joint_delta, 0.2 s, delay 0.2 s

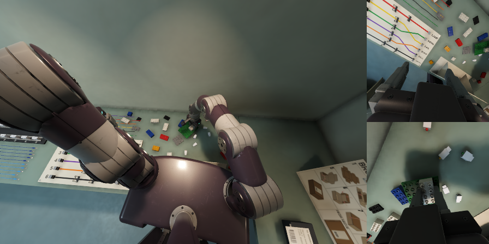R joints -29 71 18 62 0 28 63, 473 41 62, 1 0 -100, -55 -84 0, 30. L joints 60 -4 14 126 0 43 -30, 193 417 402, 0 0 -100, 50 -87 0, 94. Torso joints 846. Base. Head 12 60. Camera 7 16 925, 49 10 -87, 21 -98 0

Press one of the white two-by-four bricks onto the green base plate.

R502549491461500500497470 B500500500
